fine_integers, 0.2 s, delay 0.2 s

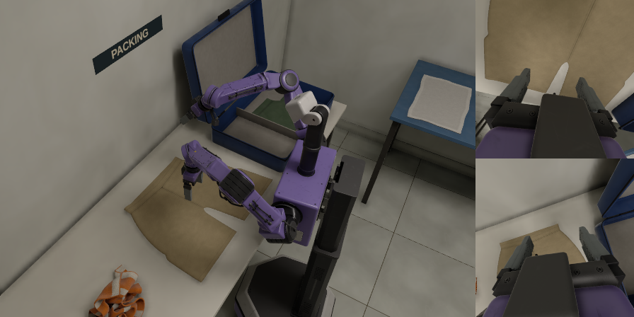R 596 -134 335, 59 -18 -79, -29 -96 0, 94. L 468 122 182, 0 0 -100, 0 -100 0, 94. Base. Camera -55 1186 1535, 22 -68 -70, -93 -36 5
59552,-13380,33543,28495,-4272,9765,9400,46780,12174,18169,-31414,-2,7,9400,0,0,0

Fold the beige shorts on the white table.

59512,-13370,33572,28493,-4270,9775,9400,46724,12265,18163,-31413,-2,-3,9400,0,0,2288
